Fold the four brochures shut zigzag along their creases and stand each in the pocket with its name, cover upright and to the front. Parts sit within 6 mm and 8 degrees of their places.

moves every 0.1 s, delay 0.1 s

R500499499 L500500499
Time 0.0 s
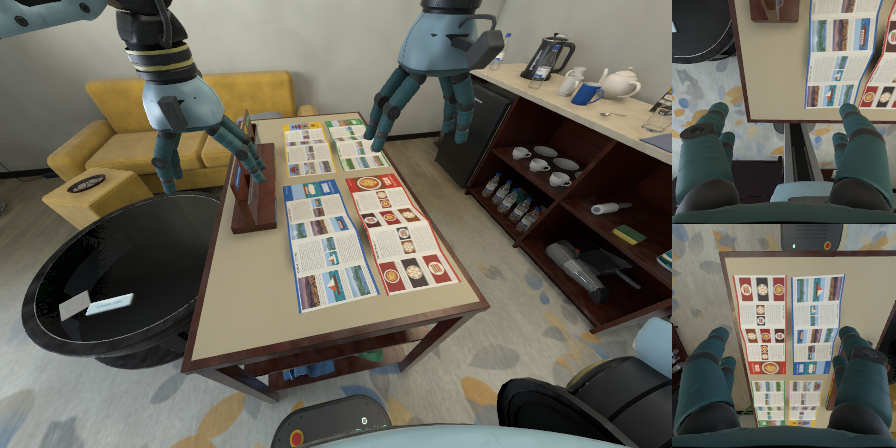C547 R531539330500600500402500481112t519434631i519566631m481566631r481434631e586502280 L453552323500600500598500519111t519566631i519434631m481434631r481566631e407511263

B499498501
B497495504
B494489509
B492483515
B489476519
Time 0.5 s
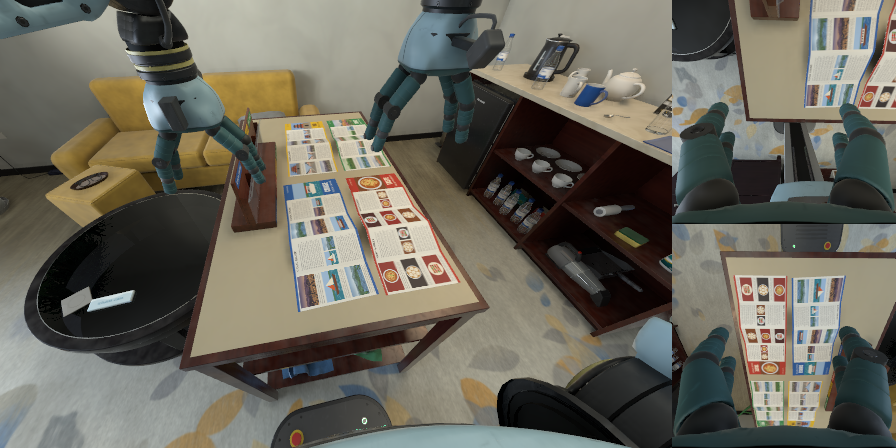C548 R531539330500600500402500481112t519434631i519566631m481566631r481434631e586502279 L453553323500600500598500519111t519566631i519434631m481434631r481566631e408511264

R503500498 B486470523
L502499499 B483465528
B482461532
B480456536
B478451539
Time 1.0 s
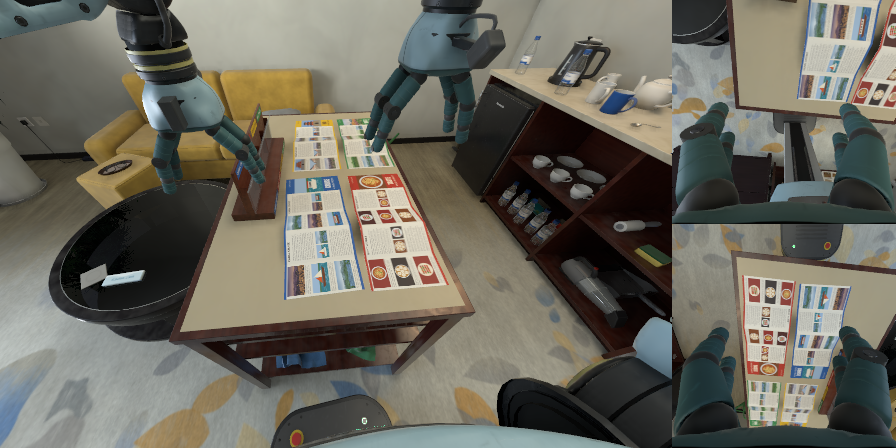C547 R531539330500600500402500481112t519434631i519566631m481566631r481434631e584502280 L453552323500600500598500519111t519566631i519434631m481434631r481566631e406511265

B475446543
B474443546
B473439549
B472437551
B470434552
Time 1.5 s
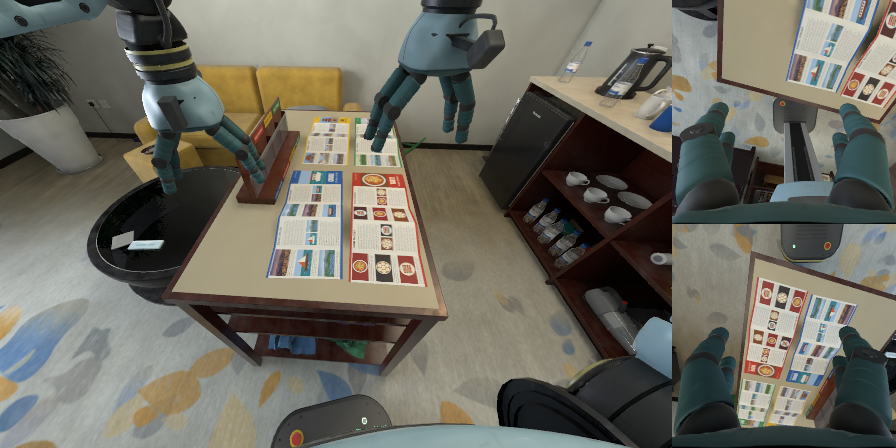C547 R531539330500600500402500481112t519434631i519566631m481566631r481434631e584502280 L453552324500600500598500519111t519566631i519434631m481434631r481566631e405511266

B470432554
B470430555
B469430556
B469430556
B469430556
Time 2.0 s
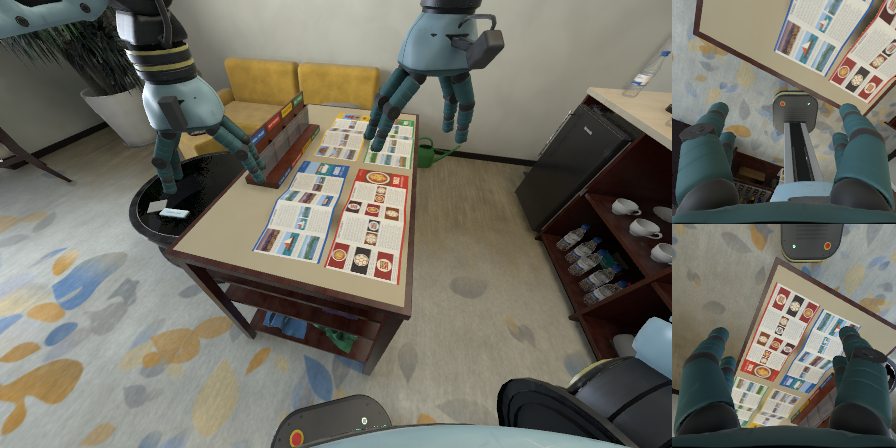C547 R531539330500600500402500481112t519434631i519566631m481566631r481434631e583502280 L453552324500600500598500519111t519566631i519434631m481434631r481566631e405511267

B469430556
B470432555
B471434553
B471436551
R499500500 B472438549
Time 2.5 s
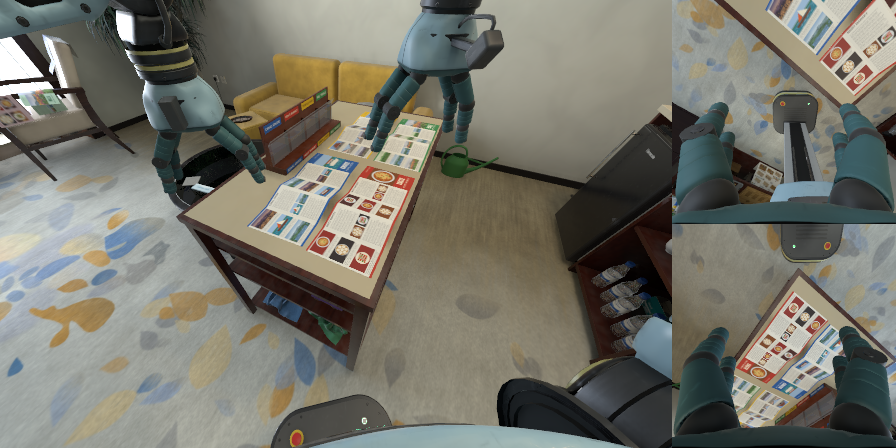C547 R531539330500600500402500481112t519434631i519566631m481566631r481434631e583502280 L453552324500600500598500519111t519566631i519434631m481434631r481566631e405511267

B474441547
B476445544
B477450541
B479454537
B481459533
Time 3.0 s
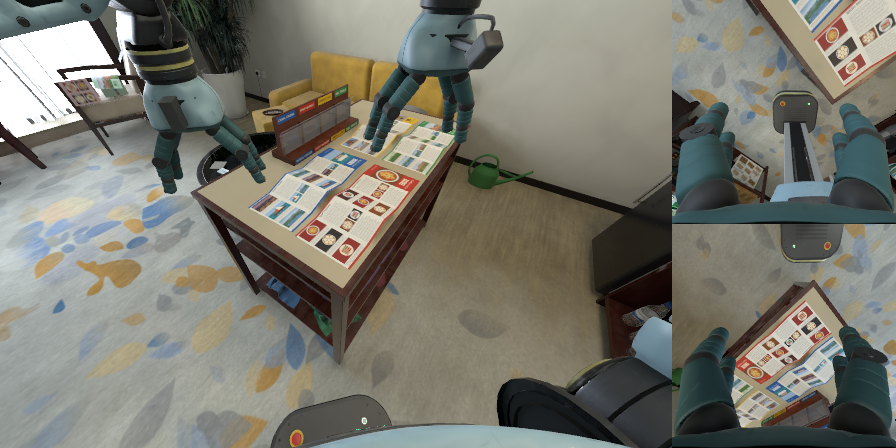C547 R530539330500600500402500481112t519434631i519566631m481566631r481434631e585502280 L453552324500600500598500519111t519566631i519434631m481434631r481566631e407511264

B483464529
B485470525
B488475520
B491481516
B493486511
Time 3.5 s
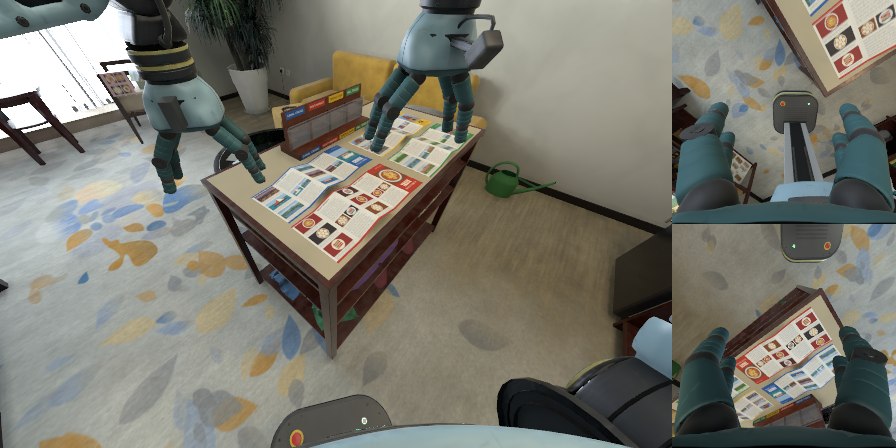C547 R530539330500600500402500481112t519434631i519566631m481566631r481434631e584502280 L453552324500600500598500519111t519566631i519434631m481434631r481566631e406511265

B496492506
B499496503
B502494506
B505486512
B509476520
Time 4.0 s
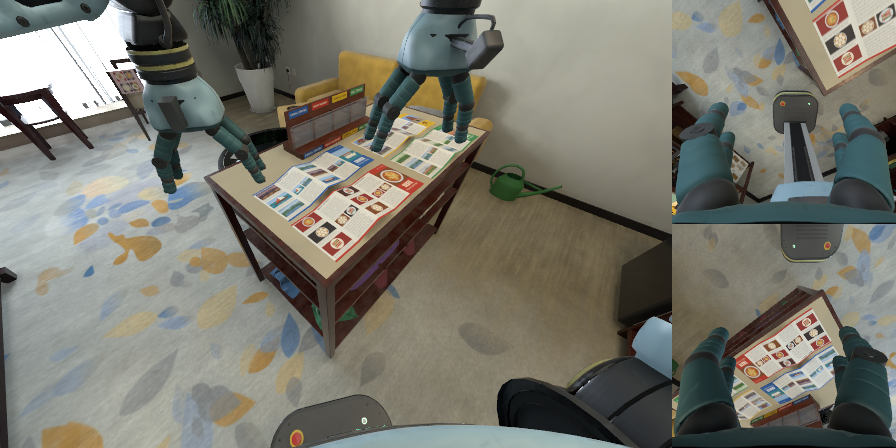C547 R531539330500600500402500481112t519434631i519566631m481566631r481434631e586502280 L453552324500600500598500519111t519566631i519434631m481434631r481566631e408511264

B512467526
B514459532
B517453538
B520448543
B522443548
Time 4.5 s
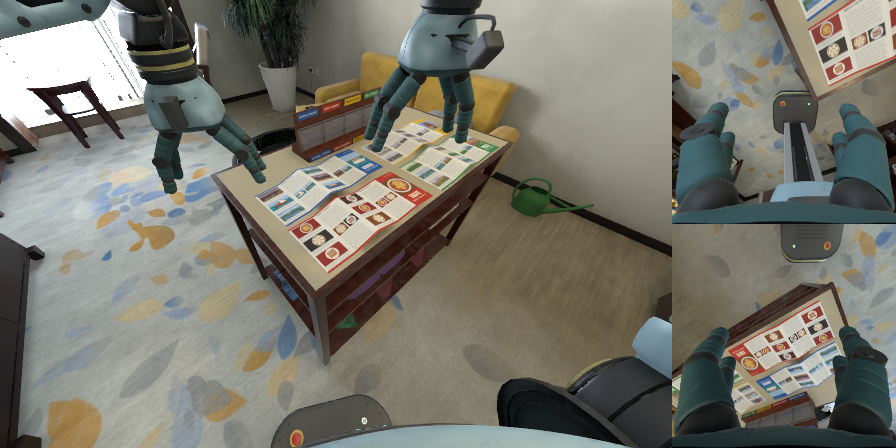C547 R531539330500600500402500481112t519434631i519566631m481566631r481434631e584502278 L453552324500600500598500519111t519566631i519434631m481434631r481566631e406511264

B523438551
B525435554
B526433555
B526433555
B526433555
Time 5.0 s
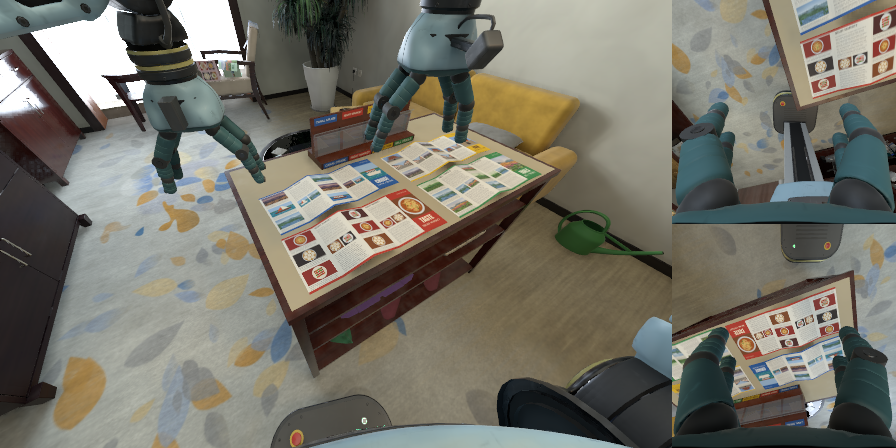C547 R530539330500600500402500481112t519434631i519566631m481566631r481434631e583502277 L453552324500600500598500519111t519566631i519434631m481434631r481566631e405511264

B526435554
B525437553
B523440550
B521445546
B518451540
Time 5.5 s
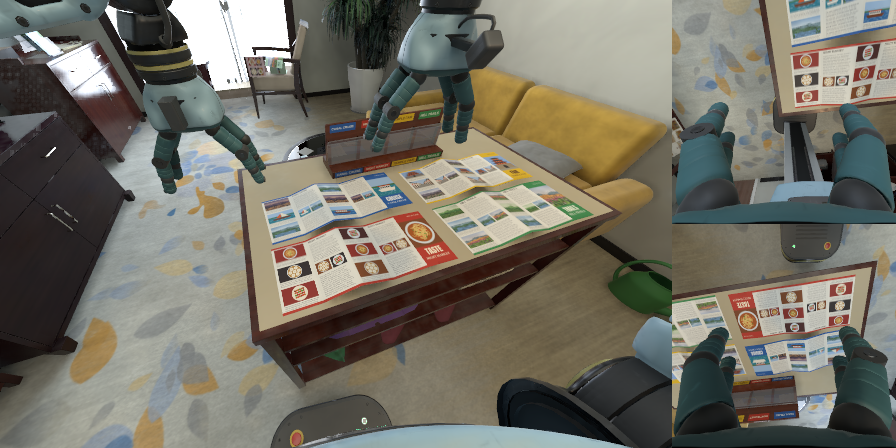C548 R530539330500600500402500481112t519434631i519566631m481566631r481434631e584502277 L453552324500600500598500519111t519566631i519434631m481434631r481566631e405511263

B515457535
B513464529
B510472523
B507480516
B504488510
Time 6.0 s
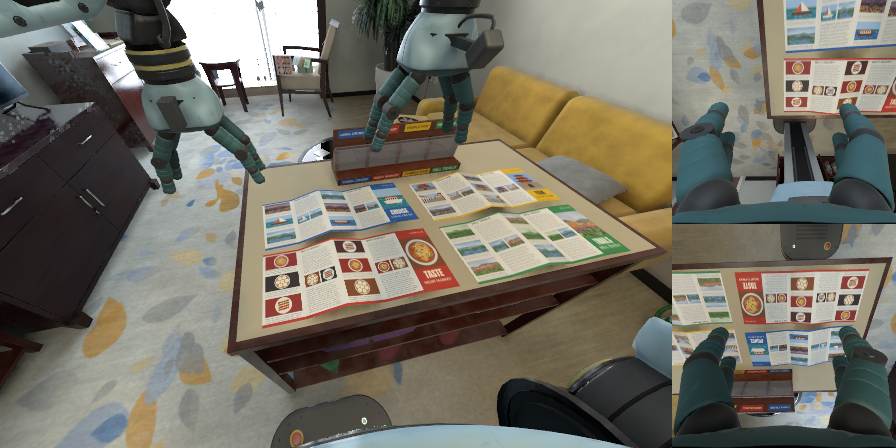C548 R530539330500600500402500481112t519434631i519566631m481566631r481434631e584502279 L453552323500600500598500519111t519566631i519434631m481434631r481566631e406511263

hold
hold
hold
hold
hold
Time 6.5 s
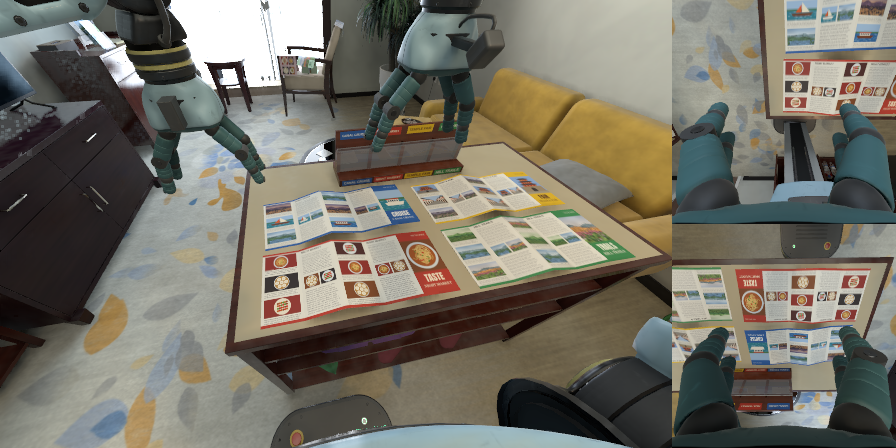C547 R531539330500600500402500481112t519434631i519566631m481566631r481434631e586502280 L453552323500600500598500519111t519566631i519434631m481434631r481566631e408511263

hold
R500503499e499503501 L500503499e501504501
R499509498e499510501 L499509498e501510501
R500517498e499518501 L499517498e501518501
R500525499e500525501 L500525499e500525501
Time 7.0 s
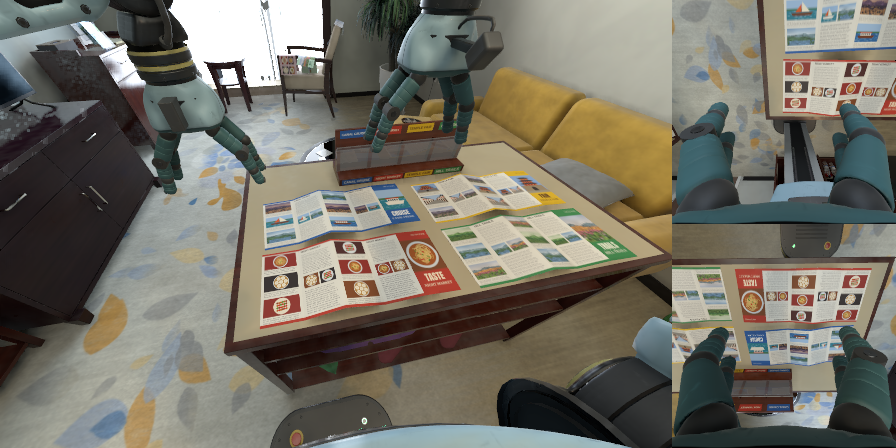C547 R530539330500600500402500481112t519434631i519566631m481566631r481434631e586502280 L453553324500600500598500519111t519566631i519434631m481434631r481566631e407510263

R500532499e501529502 L500532499e499529502
R500532499e501529502 L500532499e499530502
R500529499e500528501 L500529499e500529501
R500527498e499528501 L500528498e500528501
R500527498e499528501 L500527498e501528501
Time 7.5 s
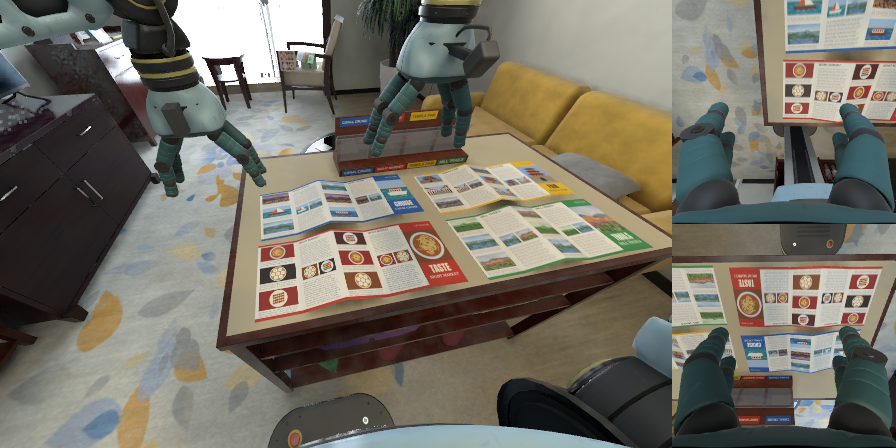C547 R531541330500600500402500481112t519434631i519566631m481566631r481434631e586502280 L453554324500600500598500519111t519566631i519434631m481434631r481566631e407510263

R500528498e499528501 L500528498e500528501
R500526499e499527501 L500526499e501528501
R500525499e498527501 L500525499e501527501
R500525499e498527501 L500525499e501528501
R500525499e498527501 L500525499e501528501
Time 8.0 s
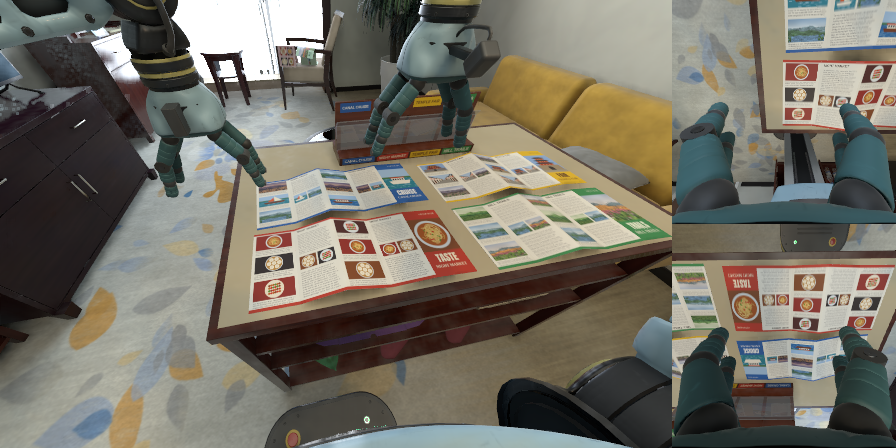C547 R531541330500600500402500481112t519434631i519566631m481566631r481434631e586503280 L453554323500600500598500519111t519566631i519434631m481434631r481566631e407512264

R500522499e497526501 L500522499e502526501
R500515499e497520501 L500515499e503519501
hold
hold
hold
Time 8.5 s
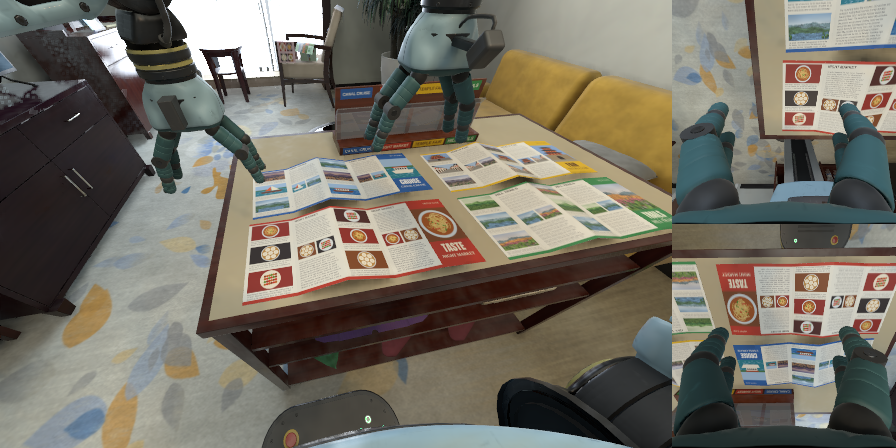C548 R531539330500600500402500481112t519434631i519566631m481566631r481434631e586502280 L453552323500600500598500519111t519566631i519434631m481434631r481566631e407511263

hold
R500500499
hold
R501500499500502500500
R511504499500511499500e509507502 L503502496
R523508500501522499500e519514503 L507505494500500499500
R538515501501537498500e530522502 L513509491501500498500
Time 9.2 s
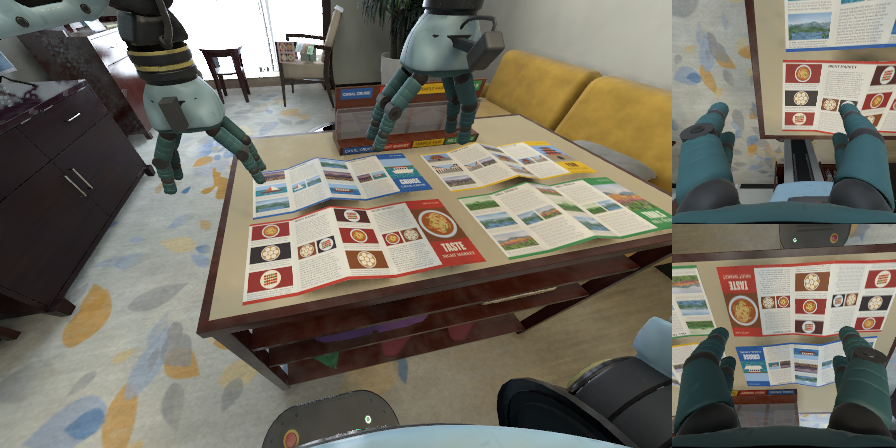C547 R532539330501600500401501487112t519434631i519566631m481566631r481434631e587503280 L453553323500600500598500519111t519566631i519434631m481434631r481566631e408511263

R549519502502549498500e536526498 L517513489501500497500
R556524502502558497500e538529495 L519515487501500497500
R558525502503563497500e537530491 L519517486500500497500
R557527501503566497500e535533491 L518517486500500496500
R555527501504567497500e531532490 L517518487500500496500
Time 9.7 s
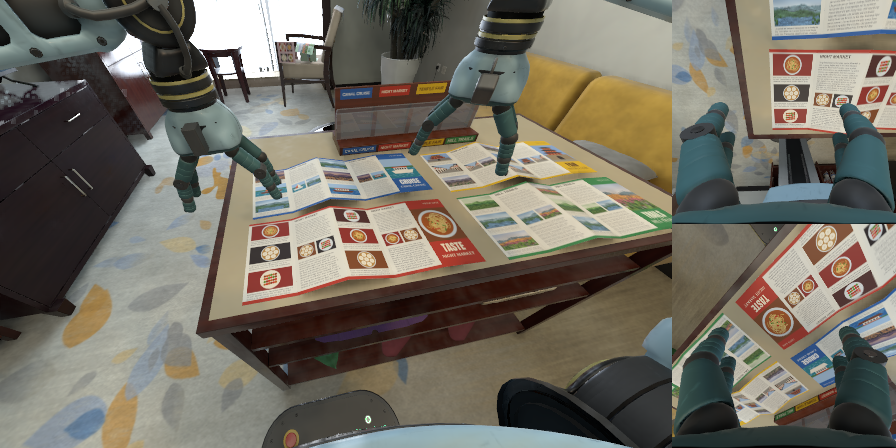C547 R553548331504600501418502557112t519434631i519566631m481566631r481434631e601513279 L460558319504600501598496519111t519566631i519434631m481434631r481566631e406511263

R552528501504567497500e528534491 L516518488501500496500
R549528501505567496500e525532490 L515518488501500496500
R546528501506566497500e522533491 L514518489501500496500
R544528501507566497500e519532491 L514518490
R541528501508566497500 L513519490500500497500
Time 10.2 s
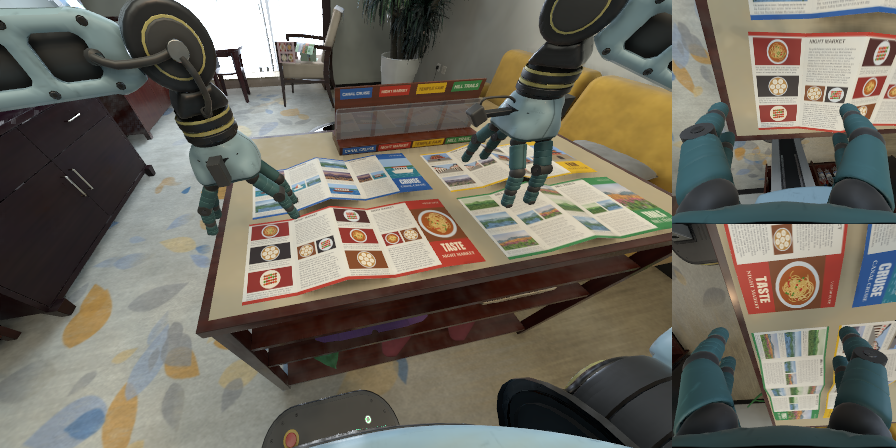C547 R574560332509600502498498600112t519434631i519566631m481566631r481434631e613527274 L467566314509600502598491519111t519566631i519434631m481434631r481566631e404513263

R538529500508566497500 L512519491501500496500
R533528500508564497500 L510519492501500496500
R529527500509561498500 L508518492501500496500
R524524500509555498500 L507516493
R520521500508548498500 L506514494500500497500
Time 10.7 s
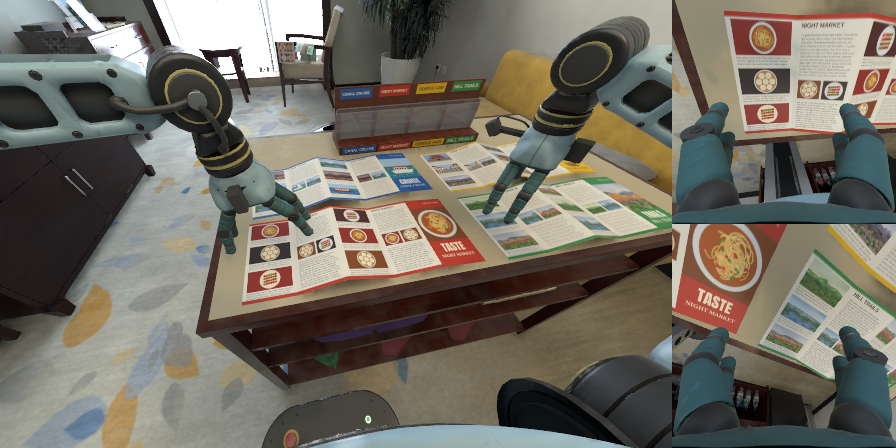C547 R589572333514599503578487562112t519434631i519566631m481566631r481434631e619539270 L472574311513599503597486519111t519566631i519434631m481434631r481566631e403515264

R515517499506538498500 L504511496
R510512499505528499500 L503508496
R505507499503517499500 L501505497
hold
hold
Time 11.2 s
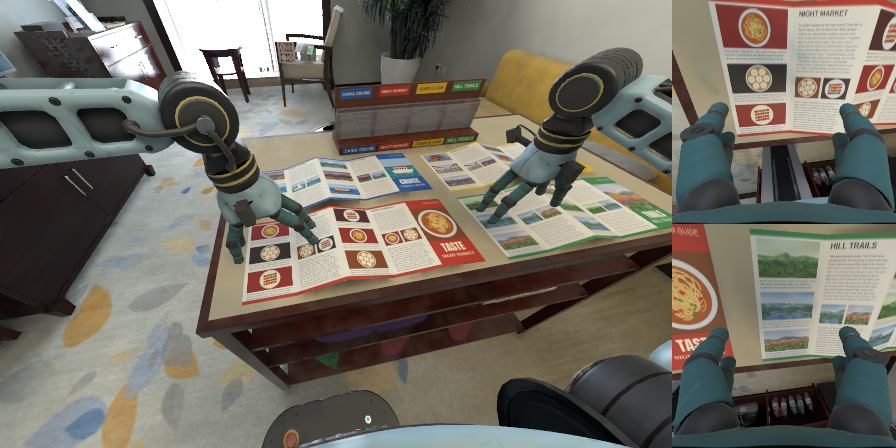C547 R594578333517599503597483520112t519434631i519566631m481566631r481434631e621545267 L474578310515599503597484519111t519566631i519434631m481434631r481566631e403517265

hold
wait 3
R499498498 L499499498
hold
hold
hold
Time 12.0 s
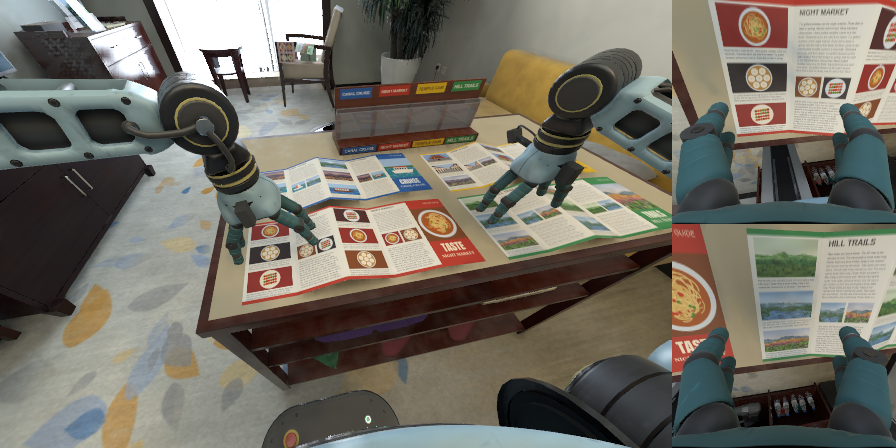C547 R594578333517598503597483519112t519434631i519566631m481566631r481434631e621545267 L474578310515599503597484519111t519566631i519434631m481434631r481566631e402517265

hold
R498521499 L499522499
R498541498 L499541500
R498547498 L499547500e501512510
R499536499 L500536500e501509508
R499520498 L500520498
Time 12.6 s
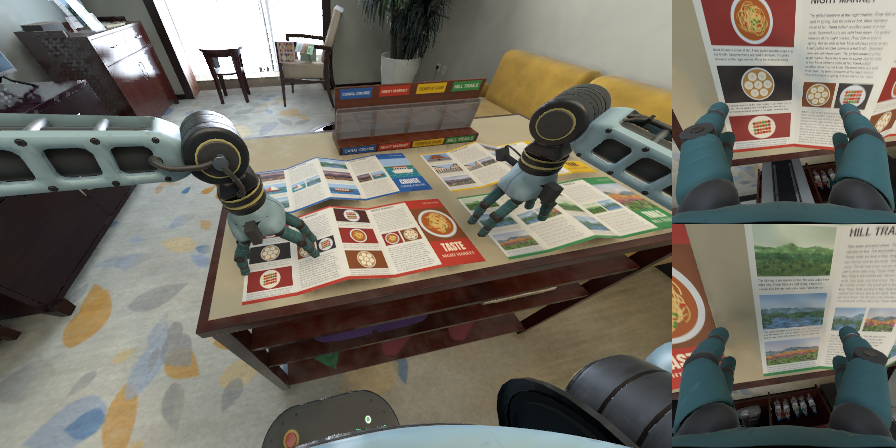C547 R594589333517598503597483519112t519434631i519566631m481566631r481434631e622548266 L474589310515599502597484519111t519566631i519434631m481434631r481566631e402520267

R500508498
hold
hold
hold
hold
R489500497500500501500
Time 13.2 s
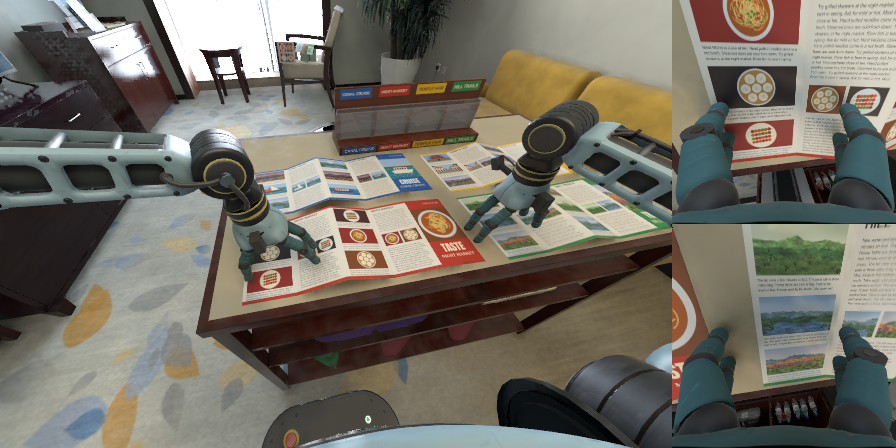C547 R594593333517599503597483519112t519434631i519566631m481566631r481434631e622550265 L474593310515599503597485519111t519566631i519434631m481434631r481566631e402521268

R477500495
R460501492500500502500
R448501489500500502500 L498499499501500499500
R439501487500500503500 L497496499502500493500
R436501486499500503500 L495493499503500487500
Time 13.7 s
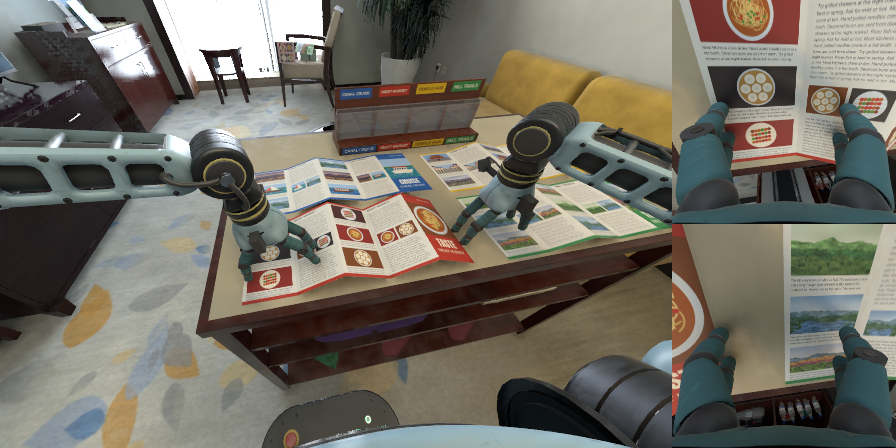C547 R584593331515599503597485518112t519434631i519566631m481566631r481434631e621547268 L474593310515599503597484519111t519566631i519434631m481434631r481566631e402521268

R435501486 L493490498504500482500
R435501486 L492489498504500480500
R435500486r500499500 L491490498504500479500
R435500487500500501500 L491490498504500479500
R434500487 L490491497504500479500
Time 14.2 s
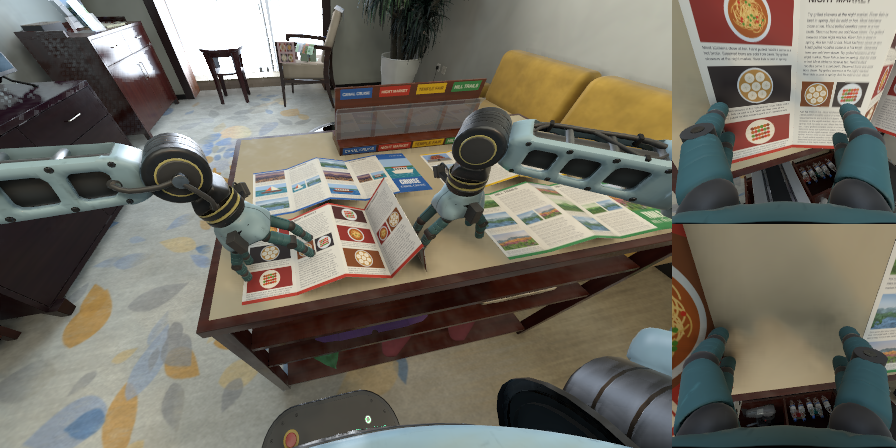C547 R558593326513599502597487518112t519434631i519566631m481566631r481434631e613537280 L472589310537593507591462517111t519566631i519434631m481434631r481566631e391527260

R434500487e458476534 L490491497504500479500
R434500486e453476532 L490492497504500479500
R435500486 L490493497504500479500
R435500487t500499500 L489493497504500479500
R435500487 L489494497504500479500
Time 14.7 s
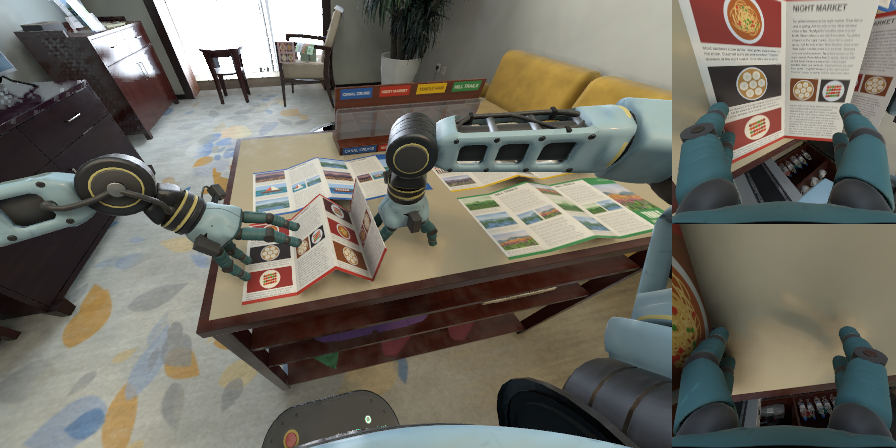C547 R531593321513599502597487518112t519434631i519566631m481566631r481434631e595527294 L469585309562578512576437515111t519566631i519434631m481434631r481566631e380538249

R435500487 L489495497504500479500
R437498487500500502500r500500499e445492517 L489495497504500479500
R448492486499500508500e465494509 L490496497503500481500
R461485485498500514500 L492497498503500484500
R473479485497500519500t500501500
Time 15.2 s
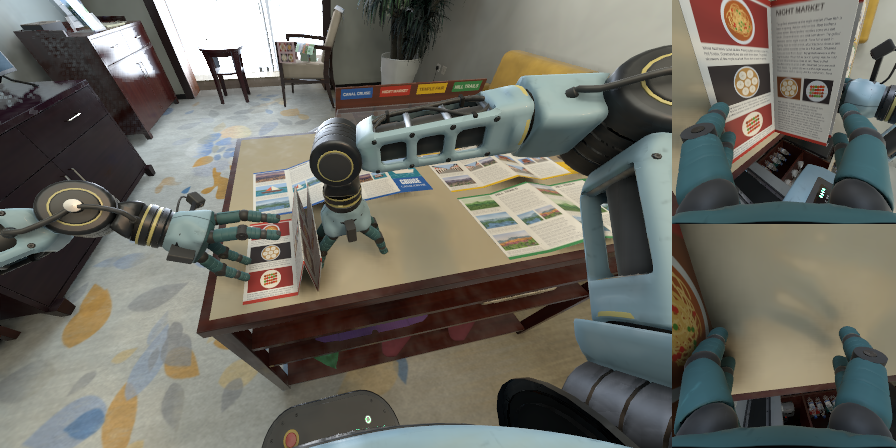C547 R506593316511599502598489518112t519433631i519566631m481566631r481434631e574523303 L465582308581556516555417511111t519566631i519435631m481435631r481566631e375547237

R480478485496500521500r500500501 L499498499m500498499
R479482484497503518500 L499494499i500498499
R475486481498505514500e501494496 L495487498
R472493478499508507500e479464484 L484478498499500506500i500499500
R473500477500510500500e460442470 L476473500497500513500m500501500
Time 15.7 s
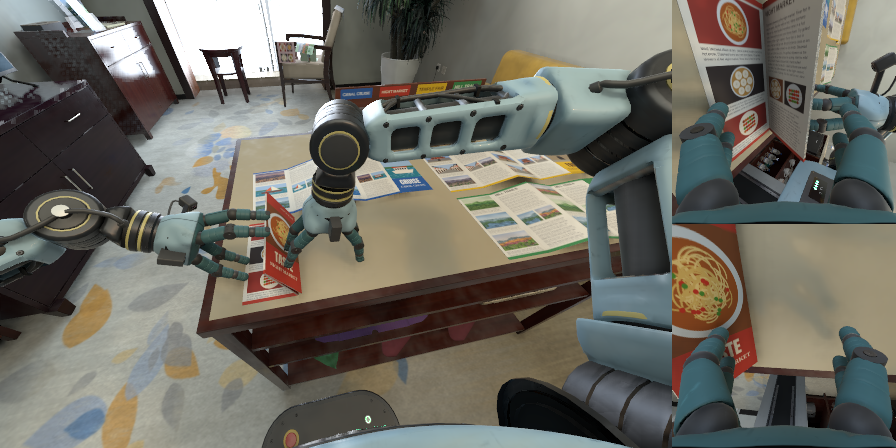C547 R494586309487599498598514516112t519434631i519566631m481566631r481434631e577523302 L463580308586549517548413509111t519566631i519434631m481433631r481566631e374549234

R481512483501511491500e444439465 L479480508495499519500i500501500
R491522490501511485500e438454467 L489492517494497521500i500501500
R498524497501508483500e444475478 L499502523493496522500e513474535
R502519499501504485500e457490488 L504506524493495523500
R504510496501500490500 L506507520493494523500
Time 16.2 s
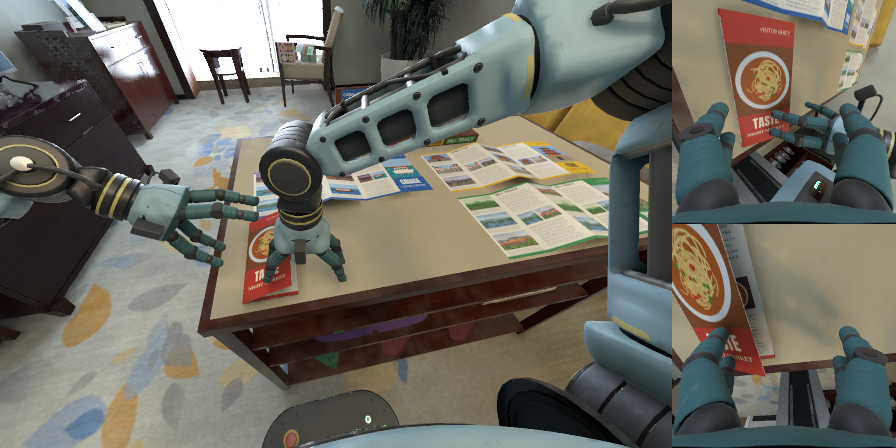C547 R487590303498600499600502503112t519434631i519566631m481566631r481434631e557503291 L456574312572568514566427516111t519566631i519434631m481434631r481566631e377543240

R506504489501496495500 L506509516493494524500
R510501477500490498500 L507511510494494523500
R514500466500486499500 L508512506494494523500
R515500461500483500500 L510513500494495523500
R515500463500484500500r500501500 L510515494493495523500
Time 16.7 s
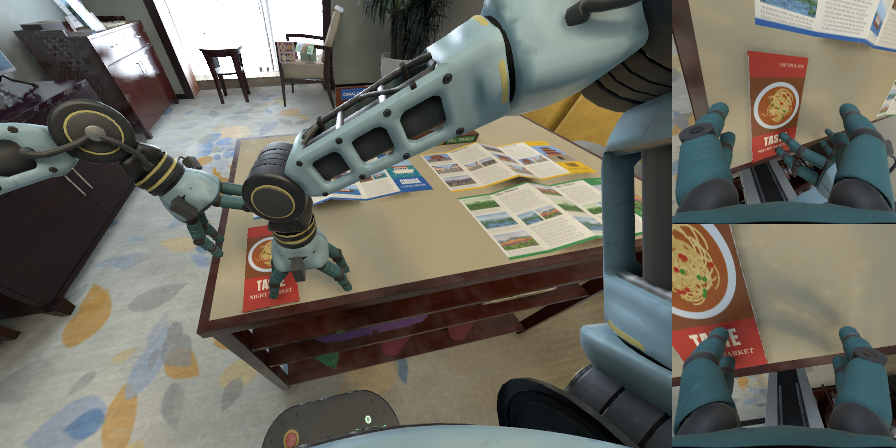C547 R490593297507600501599493510112t519434631i519566631m481566631r481433631e552501288 L457579318545589511584454528111t519566631i519434631m481434631r481566631e385532253

R511500474500489500500 L511517489493495523500
R506500486 L512518485493494523500
Rr500501499 L512518482494495522500
L512517481494495520500e531481519
Re498499499 L509513485496497514500
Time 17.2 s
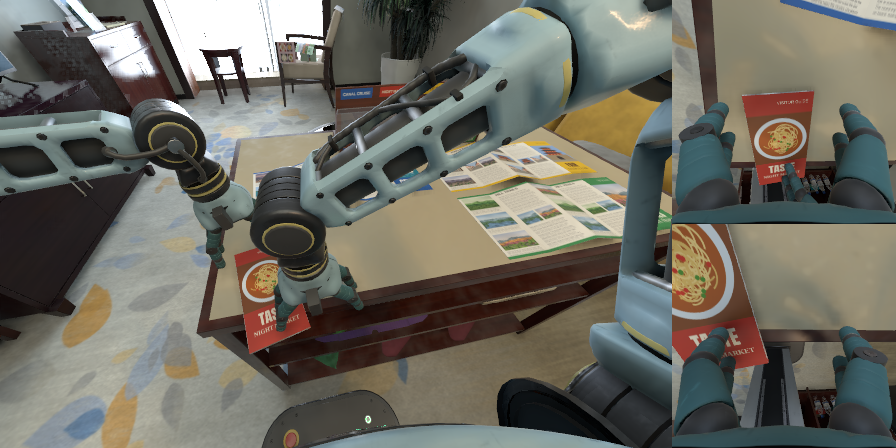C547 R493593288507600502597493524112t519434631i519566631m481566631r481434631e555499286 L461586314514599504592486538111t519566631i519434631m481434631r481566631e396523263

L506507490498498509500
Rr500499501 L502503495499499504500
L501501497
hold
hold
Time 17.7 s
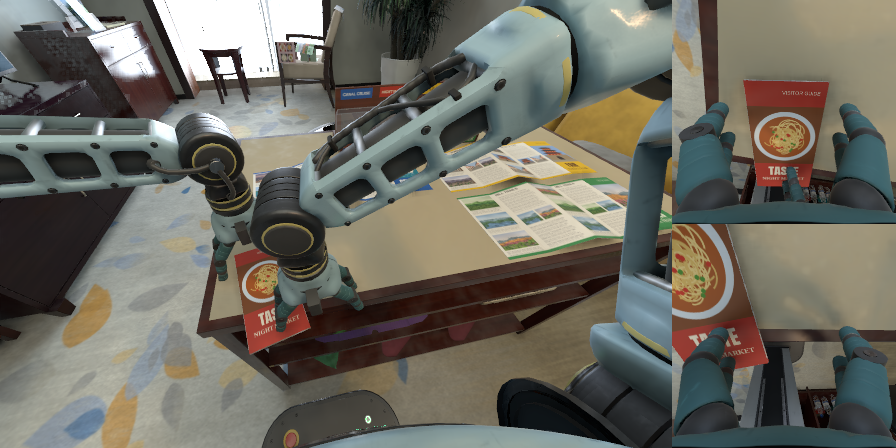C547 R493593287507600502597493524112t519434631i519566631m481566631r481434631e555499286 L463590310500600500591500541111t519566631i519434631m481434631r481566631e402520266

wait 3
R501500499 L501499500
Rr500501499
hold
hold
R501501498506500501500e496492488 L500503501501501499500
R501501496511499502500e489480469 L500505503
R501500495513499503500r500499501e484474456 L499507503502502498500
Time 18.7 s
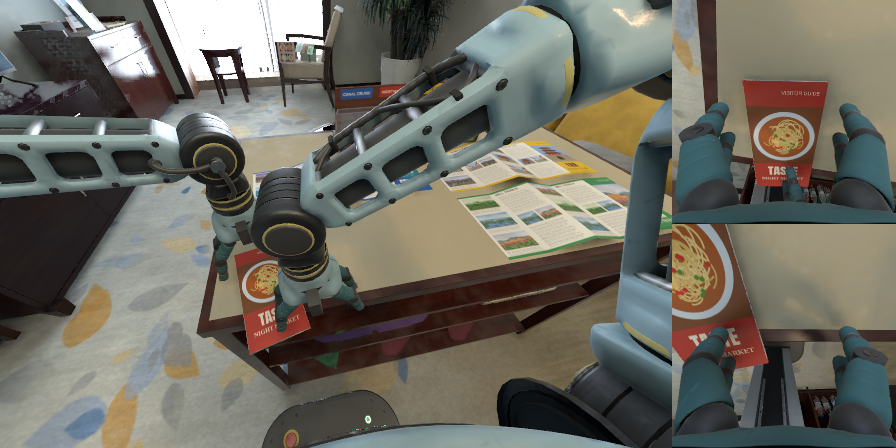C547 R493593287506600503597493524112t519434631i519566631m481566631r481434630e555498285 L463590311500600500591500541111t519566631i519434631m481434631r481566631e402520266

R501500496512500502500e483476454 L499506503
R501500498509500501500e487484466 L499505502502501498500
hold
hold
Rr500501500
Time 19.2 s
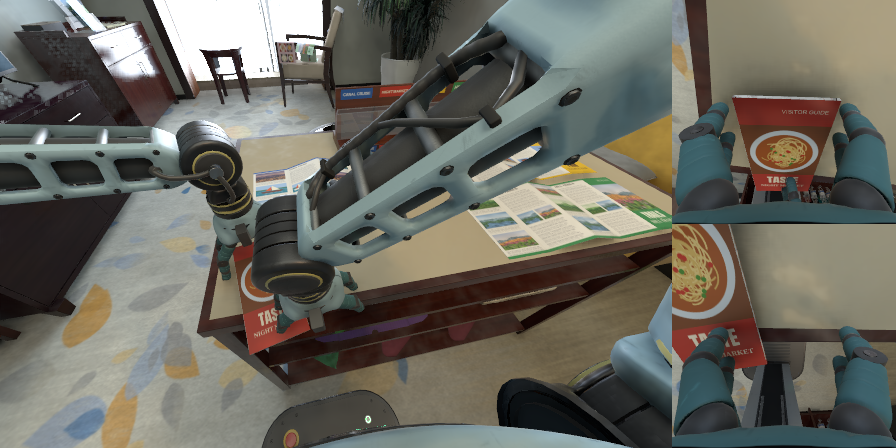C547 R493593287504598518597492523112t519434631i519566631m481566631r481433631e550490270 L463592312503600502592496539111t519566631i519434631m481434631r481566631e401521267

R501501499
hold
Rr500502500
hold
L501500500t500488500i500512500m500513500r500488500
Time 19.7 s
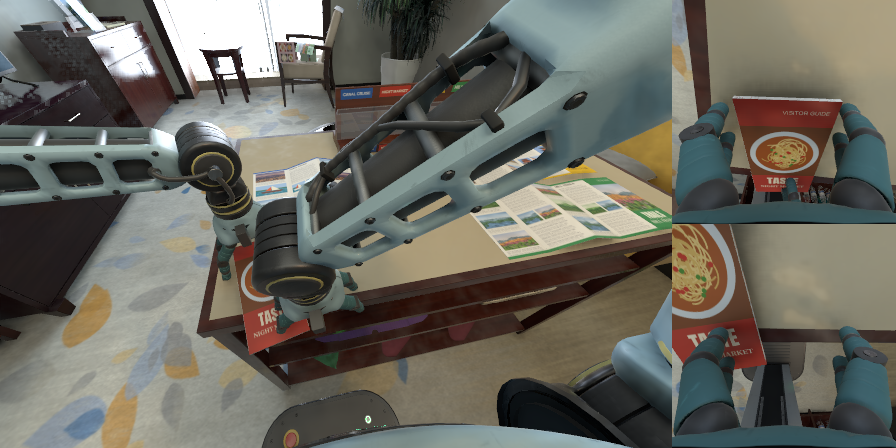C547 R493593287503598518597492523112t519434631i519566631m481566631r481433631e550490270 L463592312503600503592496539111t519566631i519434631m481434631r481566631e401521267

Rr500502501 L500501500
Lt500489500i500512500m500512500r500489500
L500501500t500492500i500511500m500507500r500490500
Lt500497501i500503501m500505501r500497501
Rr500502501 L500500501t500492501i500511502m500514502r500489502
Lt500487502i500520502m500523502r500480502
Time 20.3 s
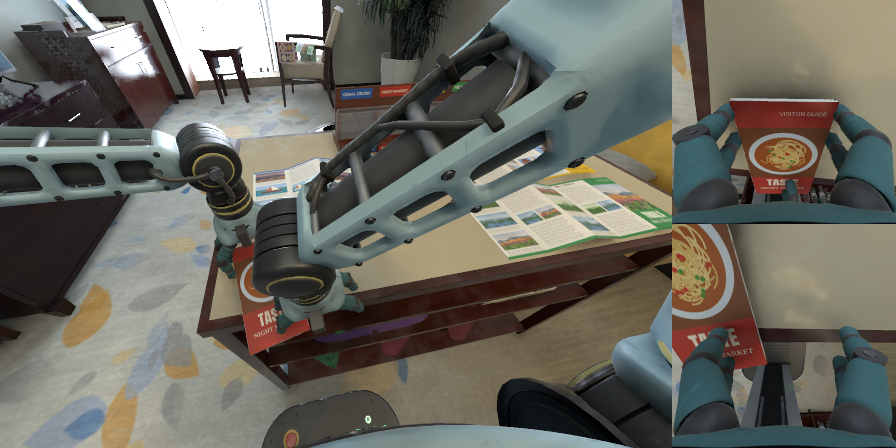C547 R493593287503598518597492523112t519434631i519566631m481566631r481434631e550490270 L462593313503600502592496539095t519556631i519444631m481444631r481556631e401522267

Lt500485502i500522502m500524502r500478502
R507495501 L500494501503500501500
R517486505499501499500 L500484501507501503500
R531478510498501498500r500502501e544502508 L500470504512501504500
R544474514498501498500r500500499e562509515 L499457507517502506500
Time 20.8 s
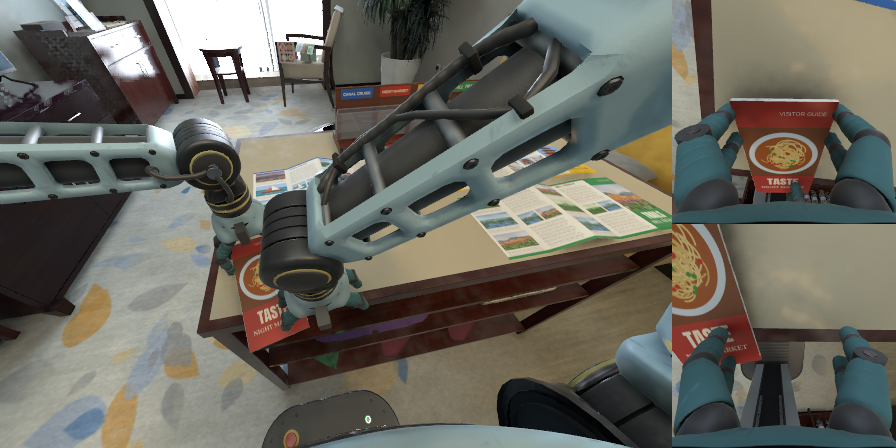C547 R497591288504598518597492523112t519434631i519566631m481566631r481435632e552490269 L462590313502600507592496538093t519555631i519446631m481445631r481555632e401521266

R554475518498501497500r500499500e574520521 L497448513521502507500
R559478521498501497500e580531523 L495444519523502508500
R561481523498501497500r500499500e581542522 L492443525523502508500
R561484524498501497500e578551517 L490443531523502508500
R561487525498501497500e573559511 L488444536523502508500
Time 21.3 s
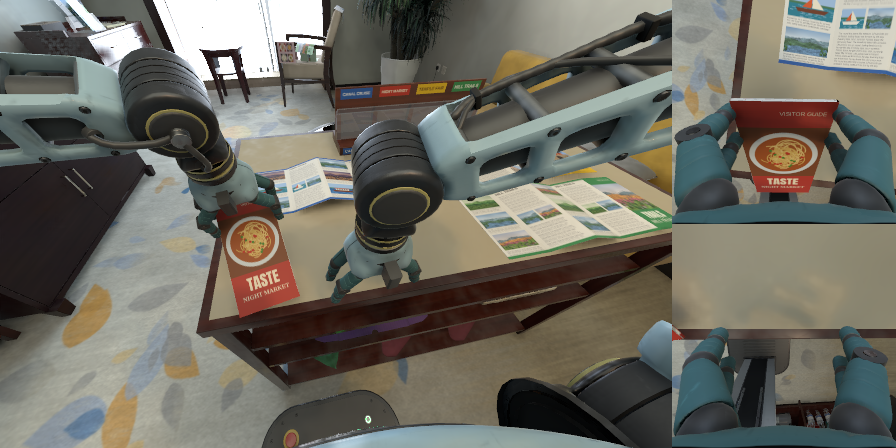C547 R518581295506599514597491522112t519434631i519566631m481566631r481434631e582498277 L460569321493593536594494534093t519555631i519446631m481445631r481555632e401512259

R562489525499501497500e565561502 L488446540523502508500
R562490525499502497500e557561494 L487448544523502508500
R563491525499502497500 L486450546522502508500
R563492525499502496500 L484453549522502507500
R563493525499501496500 L484456551522502507500
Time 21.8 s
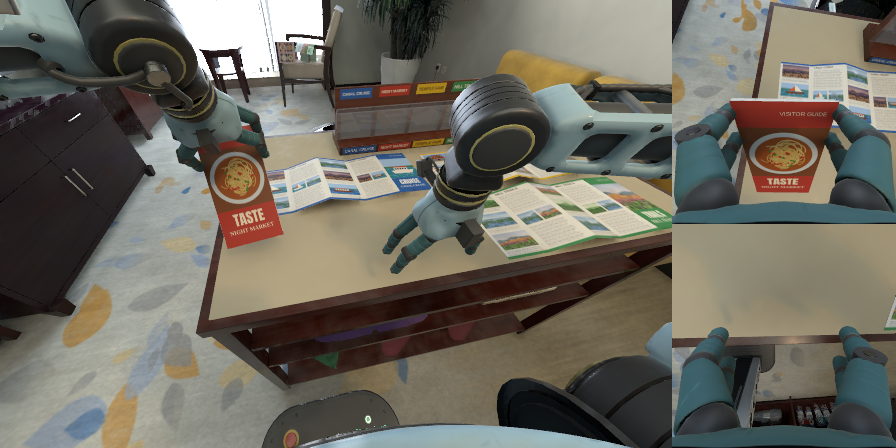C547 R543577306508599511597490521112t519434631i519566631m481566631r481434631e609523277 L454547339485576563595494529093t519555631i519446631m481445631r481555632e403507255

R562494525499501496500 L483459553523502507500e509497507
R562495525498501497500 L483462554523502508500e511498509
R562496525498501497500 L483464556523502508500
R563498524498501497500 L483467558524502508500
R563499524499501496500 L483470560524502508500
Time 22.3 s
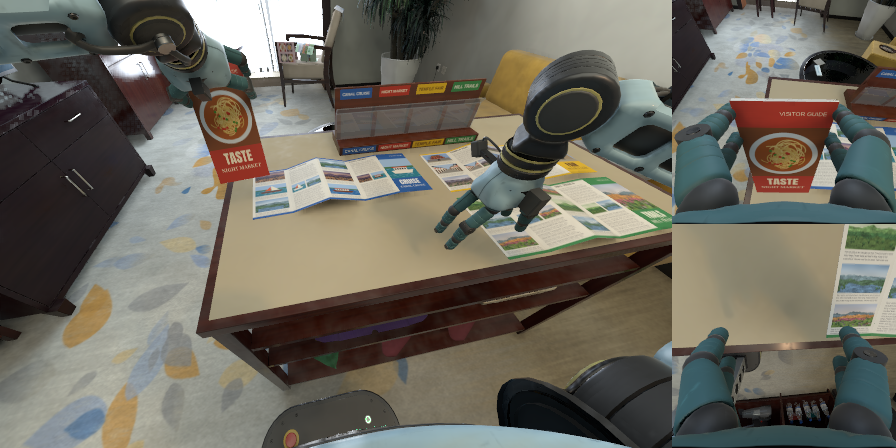C547 R568575316511599508597488521112t519434631i519566631m481566631r481434631e620540268 L447530362481552583597496525093t519555631i519446631m481445631r481555632e407506258

R563500524499501496500 L482475560524502508500
R562501524498501496500 L483480560524503508500
R563503523498501496500 L484485559525503508500
R558506520498501496500 L486491553523503507500
R549508516498501496500 L489496544520502506500e516521525
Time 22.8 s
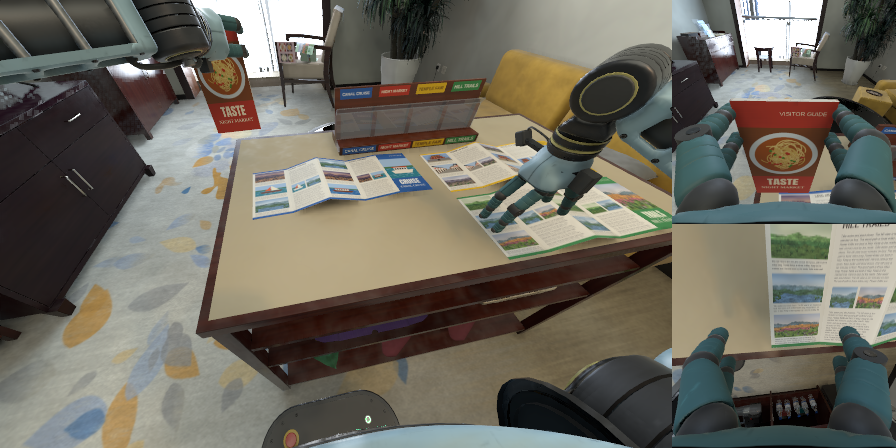C547 R594576326514599505597485520112t519434631i519566631m481566631r481434631e623550263 L441520388479520596598498521093t519555631i519446631m481445631r481555631e413511268

R535507510 L492499530514502504500
R519504505 L496501516
L498501505504501501500
hold
R500499499
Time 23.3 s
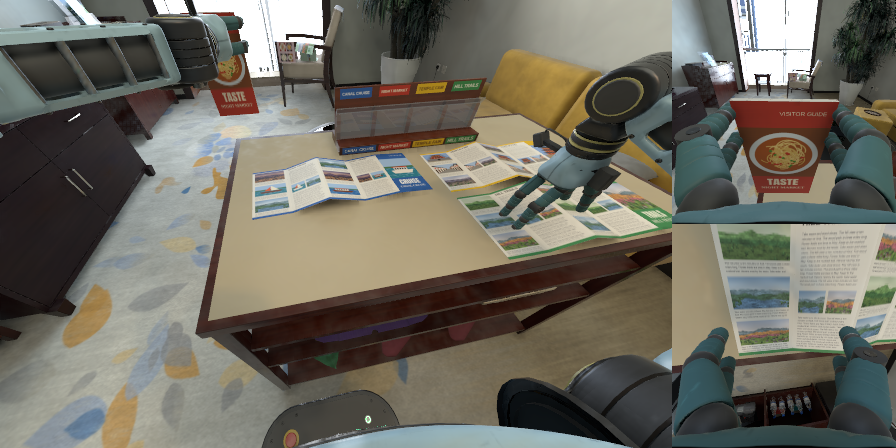C547 R605578330516599503597483519112t519434631i519566631m481566631r481434631e623552262 L439519398481504598598500519093t519555631i519446631m481445631r481555631e417517274

hold
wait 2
R499498499
R498498499 L498500498
hold
hold
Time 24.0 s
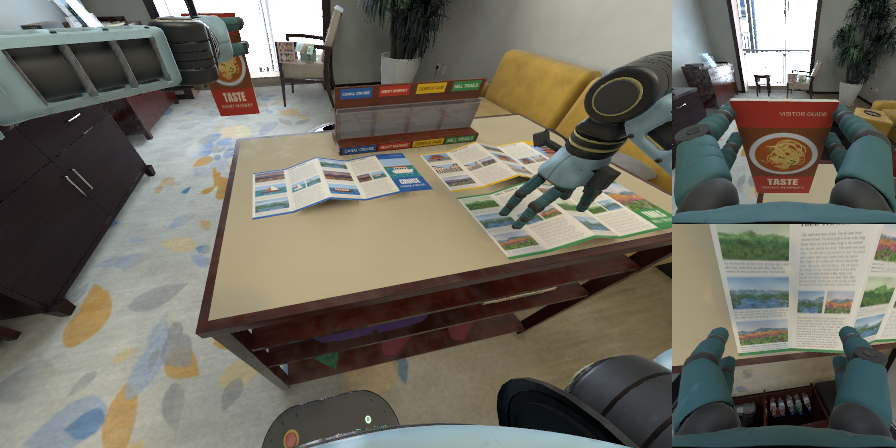C547 R605578330517598504597483519112t519434631i519566631m481566631r481434631e623552262 L439519398481504598598500519093t519555631i519446631m481445631r481555631e417517274

hold
hold
B500498500
B500494500
B500486500
B501478500
